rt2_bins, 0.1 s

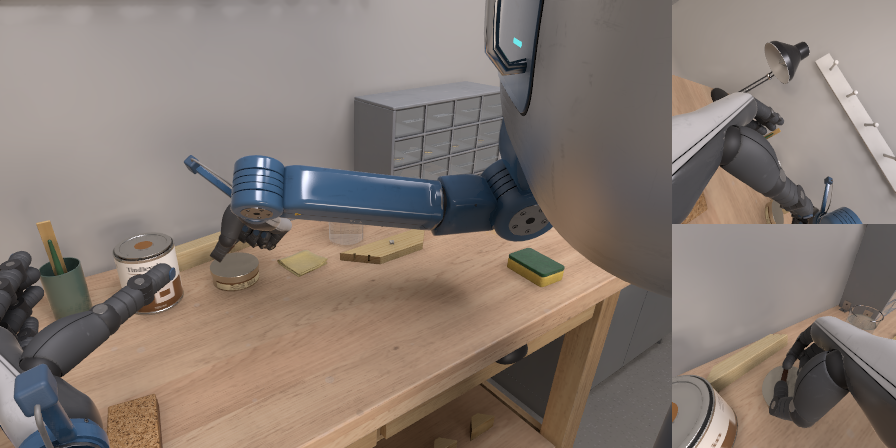R 616 -395 71, 54 -5 -84, -11 -99 -1, 12, tips 24 42 155, 25 88 157, 9 62 93, -14 60 83, -31 58 75. L 580 -3 259, 11 -98 15, -99 -11 0, 136, tips 21 15 175, 30 -148 177, 6 -149 178, -18 -150 173, -40 -147 146. Camera 217 357 526, 20 -87 -44, -98 -22 -2

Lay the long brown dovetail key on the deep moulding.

0 140 119 127 129 128 118 255 128 128 128 128 128 128 128 128 128 128 128 128 128 128 128 128 128 128 128 128 128 0 128 128 128 128 128 128 128 128 128 128 128 128 128 128 128
